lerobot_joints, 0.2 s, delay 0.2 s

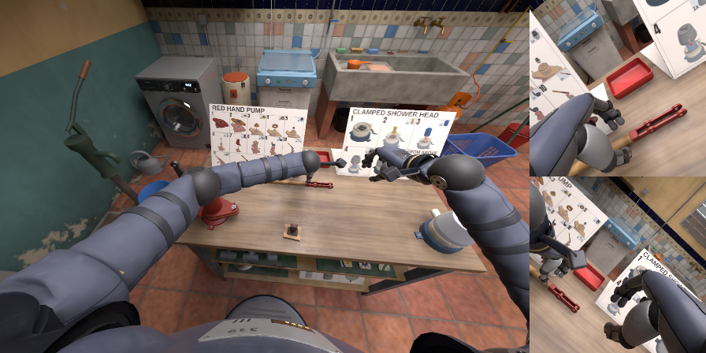R joints 16 55 -9 126 43 -70 27, 522 -295 230, 25 5 -97, 95 16 26, 31, tips 15 24 124, 24 70 126, 7 70 126, -10 41 66, -22 39 59. L joints 66 -4 -84 63 31 -65 76, 615 -136 78, 1 -13 -99, -100 3 -1, 34, tips 15 -22 125, 24 -71 125, 6 -71 126, -10 -40 66, -21 -39 60. Torso joints 787. Base. Head 5 50. Camera 127 6 645, 64 5 -77, 8 -100 0
{"right_j1.pos": 16.4, "right_j2.pos": 55.1, "right_j3.pos": -8.8, "right_j4.pos": 125.6, "right_j5.pos": 43.4, "right_j6.pos": -69.8, "right_j7.pos": 26.9, "right_grip.pos": 32, "right_thumb_x.pos": 14.9, "right_thumb_y.pos": 23.7, "right_thumb_z.pos": 124.4, "right_index_x.pos": 23.8, "right_index_y.pos": 69.9, "right_index_z.pos": 125.6, "right_middle_x.pos": 6.6, "right_middle_y.pos": 69.7, "right_middle_z.pos": 125.6, "right_ring_x.pos": -10.0, "right_ring_y.pos": 40.5, "right_ring_z.pos": 66.2, "right_little_x.pos": -21.6, "right_little_y.pos": 38.7, "right_little_z.pos": 59.1, "left_j1.pos": 65.6, "left_j2.pos": -4.0, "left_j3.pos": -84.5, "left_j4.pos": 62.6, "left_j5.pos": 30.9, "left_j6.pos": -65.3, "left_j7.pos": 76.4, "left_grip.pos": 36, "left_thumb_x.pos": 14.6, "left_thumb_y.pos": -22.0, "left_thumb_z.pos": 124.7, "left_index_x.pos": 23.5, "left_index_y.pos": -71.3, "left_index_z.pos": 125.3, "left_middle_x.pos": 6.4, "left_middle_y.pos": -71.0, "left_middle_z.pos": 125.7, "left_ring_x.pos": -10.1, "left_ring_y.pos": -40.3, "left_ring_z.pos": 66.2, "left_little_x.pos": -21.4, "left_little_y.pos": -38.9, "left_little_z.pos": 59.9, "t1.pos": 787.3, "forward.pos": 0.0, "left.pos": 0.0, "turn_left.pos": 0.0, "pan.pos": 4.6, "tilt.pos": 49.9}

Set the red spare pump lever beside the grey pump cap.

{"right_j1.pos": 16.5, "right_j2.pos": 55.1, "right_j3.pos": -8.8, "right_j4.pos": 125.7, "right_j5.pos": 43.5, "right_j6.pos": -70.0, "right_j7.pos": 26.9, "right_grip.pos": 32, "right_thumb_x.pos": 15.1, "right_thumb_y.pos": 24.2, "right_thumb_z.pos": 124.5, "right_index_x.pos": 23.8, "right_index_y.pos": 70.1, "right_index_z.pos": 125.7, "right_middle_x.pos": 6.6, "right_middle_y.pos": 69.3, "right_middle_z.pos": 125.1, "right_ring_x.pos": -10.0, "right_ring_y.pos": 40.5, "right_ring_z.pos": 66.5, "right_little_x.pos": -21.4, "right_little_y.pos": 38.7, "right_little_z.pos": 59.2, "left_j1.pos": 63.0, "left_j2.pos": -6.4, "left_j3.pos": -85.3, "left_j4.pos": 53.3, "left_j5.pos": 29.5, "left_j6.pos": -58.3, "left_j7.pos": 74.8, "left_grip.pos": 36, "left_thumb_x.pos": 14.5, "left_thumb_y.pos": -22.6, "left_thumb_z.pos": 124.8, "left_index_x.pos": 23.6, "left_index_y.pos": -71.3, "left_index_z.pos": 125.6, "left_middle_x.pos": 6.4, "left_middle_y.pos": -70.4, "left_middle_z.pos": 124.9, "left_ring_x.pos": -10.1, "left_ring_y.pos": -40.3, "left_ring_z.pos": 66.2, "left_little_x.pos": -21.2, "left_little_y.pos": -38.9, "left_little_z.pos": 60.0, "t1.pos": 786.5, "forward.pos": 0.0, "left.pos": 0.0, "turn_left.pos": 0.0, "pan.pos": 4.7, "tilt.pos": 49.9}
